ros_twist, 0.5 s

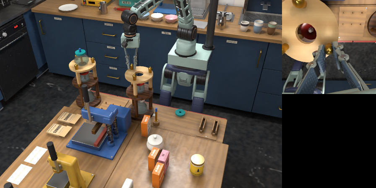R 482 -199 308, 2 0 -100, 28 -96 0, 19. Base. Camera 1775 402 1172, -74 -31 -60, -37 93 -3

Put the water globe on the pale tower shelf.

twist: {linear: {x: 0.000, y: 0.000, z: 0.016}, angular: {x: 0.01, y: -0.01, z: 0.00}}
gripper: {position: 0.034}
cmd_vel: {linear: {x: 0.000, y: 0.000}, angular: {z: 0.000}}
